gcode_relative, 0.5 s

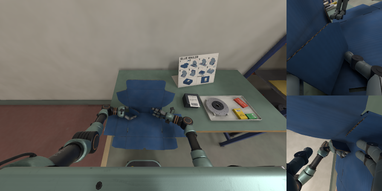R 484 -83 897, 46 88 -11, 17 -20 -97, 84, tips 0 -51 146, 12 50 147, -12 50 147. L 512 67 823, 7 -96 -28, -93 4 -37, 39, tips 0 28 144, 12 -30 147, -12 -26 147. Base. Head 0 52. Camera 124 0 1545, 62 0 -78, 0 -100 0

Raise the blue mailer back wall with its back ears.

T1 G91 G1 X2.9 Y0.2 Z-0.6
T1 M100 (index) 0.0 -0.8 -1.1
T2 G91 G1 X0.0 Y0.0 Z0.0 A0.0 B0.0 C0.0 S43.6
